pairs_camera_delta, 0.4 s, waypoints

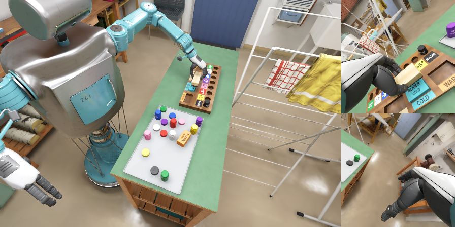R -341 188 458, -4 63 78, 81 48 -34, 96, tips 15 -12 123, 21 106 124, 4 106 125. L 165 -229 1059, -3 63 78, -95 -25 16, 36, tips 16 -21 124, 24 -71 125, 6 -72 125. Base. Camera 797, 4 -63 -78

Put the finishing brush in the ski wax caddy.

R: position x=+0 y=+0 z=+0 | L: position x=+19 y=-61 z=+75 rotation rx=+0.2 ry=+0.0 rz=+0.0 grip=-15 thumb thumb_x=+2 thumb_y=-22 thumb_z=-6 index index_x=-1 index_y=+11 index_z=-3 middle middle_x=+0 middle_y=+11 middle_z=-4 | base forward=+0 left=+0 turn_left=+0.0
